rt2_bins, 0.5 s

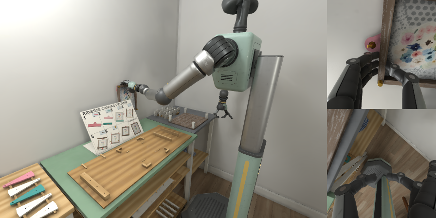R 213 -434 79, 1 -2 -100, -76 -65 0, 20, tips 0 -19 129, 23 102 129, 0 18 130, -23 101 131. L 875 124 374, 100 1 0, 0 0 -100, 11, tips 0 16 144, 23 -12 146, 0 -12 146, -23 -12 146. Base. Camera -181 955 611, 57 -75 -32, -79 -61 2

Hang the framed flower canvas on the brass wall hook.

0 128 128 128 128 128 128 215 128 128 128 128 128 128 128 128 128 128 128 128 129 128 122 128 128 128 255 128 128 128 128 128 128 128 128 128 128 128 128 128 128 128
